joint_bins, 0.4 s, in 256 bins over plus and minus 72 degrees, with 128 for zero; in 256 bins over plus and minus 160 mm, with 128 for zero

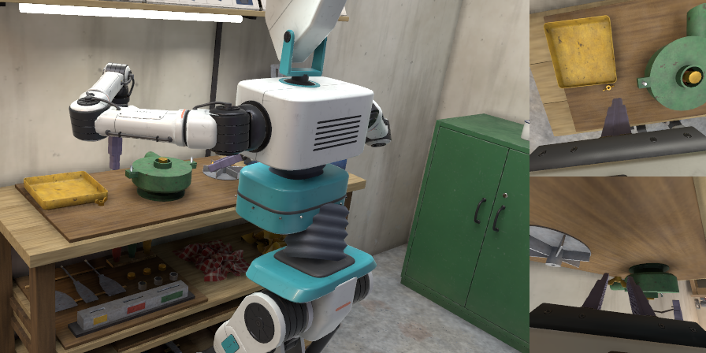R joints 34 64 -61 124 -153 30 -135, 500 -142 84, 68 52 -51, -56 82 10, 43. L joints 83 39 -77 86 -96 99 41, 523 221 139, 0 0 -100, -9 -100 0, 0. Torso joints 313. Base. Camera -802 1047 708, 63 -70 -34, -71 -70 12

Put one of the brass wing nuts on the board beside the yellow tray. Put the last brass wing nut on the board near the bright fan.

124 123 125 120 120 123 120 76 128 128 128 128 128 128 128 0 128 128 128 128
